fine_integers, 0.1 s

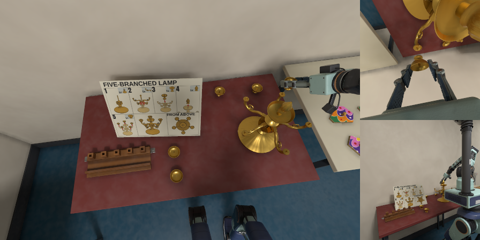R 623 -246 256, 61 15 -78, -22 98 2, 51. Base. Camera 214 183 814, 43 3 -90, -2 -100 -4
62275,-24645,25559,-2624,24553,1149,5121,0,0,0

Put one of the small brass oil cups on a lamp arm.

61930,-24541,24359,-2981,24398,1319,4144,3,-1,0
